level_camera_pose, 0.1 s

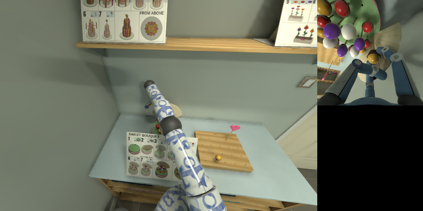R 25 599 668, 32 93 16, -1 -16 99, 36, tips 0 28 102, 24 13 151, -20 10 149. Base. Camera 1627, 0 64 77, 100 0 0
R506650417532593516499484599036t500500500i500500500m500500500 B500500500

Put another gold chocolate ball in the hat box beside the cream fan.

R506655417532594515499485599021i494499499m506499499
